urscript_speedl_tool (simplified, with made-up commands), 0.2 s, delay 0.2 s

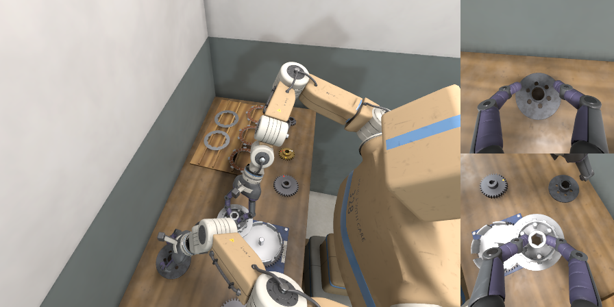R -23 756 337, -36 84 -41, -76 -1 65, 23, tips 0 -20 145, 0 20 146. L -245 809 239, -64 77 9, 14 0 99, 54, tips 0 36 146, 0 -35 147. Base. Camera 896, -4 79 61, 100 5 0

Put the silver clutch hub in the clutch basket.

right: speedl(in_tool([-0.005, -0.171, 0.008, 0.22, 0.01, -0.39]), a=5)
right: rq_move(238)
right: set_thumb([0.000, 0.000, 0.000])
right: set_index([0.000, 0.000, 0.000])
left: speedl(in_tool([0.000, 0.000, 0.000, 0.00, 0.00, 0.00]), a=5)
left: rq_move(146)
left: set_thumb([0.000, 0.000, 0.000])
left: set_index([0.000, 0.000, 0.000])
set_base([0.000, 0.000, 0.00])
